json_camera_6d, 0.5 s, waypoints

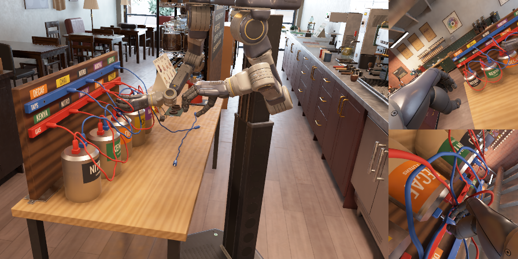R -348 -115 1540, -91 -11 40, -41 40 -82, 10, tips 17 36 125, 21 63 127, 3 60 126, -13 54 122, -28 55 109. L -3 -63 1051, -50 74 45, 85 51 10, 26, tips 15 -26 124, 21 -67 125, 4 -67 125, -12 -68 122, -28 -69 109. Base. Camera 734, 4 -93 -37
{"right": {"position": [-0.348, -0.115, 1.540], "rotation": [0.068, 0.909, 0.410, -0.414, 0.400, -0.818], "gripper": 0.010, "thumb": [0.017, 0.036, 0.125], "index": [0.021, 0.063, 0.127], "middle": [0.003, 0.060, 0.126], "ring": [-0.013, 0.054, 0.122], "little": [-0.028, 0.055, 0.109]}, "left": {"position": [-0.003, -0.063, 1.051], "rotation": [0.153, -0.439, 0.885, 0.854, 0.509, 0.105], "gripper": 0.026, "thumb": [0.015, -0.026, 0.124], "index": [0.021, -0.067, 0.125], "middle": [0.004, -0.067, 0.125], "ring": [-0.012, -0.068, 0.122], "little": [-0.028, -0.069, 0.109]}, "base": [0.000, 0.000, 0.000]}

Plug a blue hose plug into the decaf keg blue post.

{"right": {"position": [-0.348, -0.104, 1.544], "rotation": [0.068, 0.914, 0.400, -0.414, 0.390, -0.822], "gripper": 0.000, "thumb": [0.019, 0.067, 0.111], "index": [0.020, 0.042, 0.119], "middle": [0.004, 0.050, 0.121], "ring": [-0.013, 0.053, 0.122], "little": [-0.028, 0.055, 0.109]}, "left": {"position": [-0.003, -0.063, 1.051], "rotation": [0.153, -0.440, 0.885, 0.854, 0.509, 0.105], "gripper": 0.027, "thumb": [0.015, -0.026, 0.124], "index": [0.021, -0.068, 0.125], "middle": [0.004, -0.067, 0.125], "ring": [-0.012, -0.069, 0.121], "little": [-0.028, -0.070, 0.109]}, "base": [0.000, 0.000, 0.000]}
